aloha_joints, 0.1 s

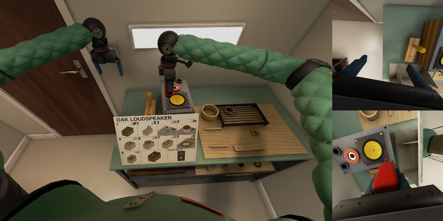R joints 81 24 -82 113 83 -98 -15, 646 66 345, 1 -1 -100, -98 -21 -1, 42. L joints 72 65 -68 113 84 -97 46, 706 392 355, 0 0 -100, 0 -100 0, 110. Torso joints 828. Base. Camera 141 15 781, 62 8 -78, 13 -99 0
[1.250, 1.133, -1.189, 1.966, 1.474, -1.701, 0.800, 1.00, 1.411, 0.419, -1.429, 1.965, 1.445, -1.706, -0.256, 0.38, 0.828, 0.000, 0.000, 0.000]

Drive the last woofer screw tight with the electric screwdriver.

[1.250, 1.133, -1.189, 1.966, 1.474, -1.701, 0.800, 1.00, 1.407, 0.419, -1.431, 1.963, 1.440, -1.703, -0.258, 0.29, 0.828, 0.000, 0.000, 0.000]
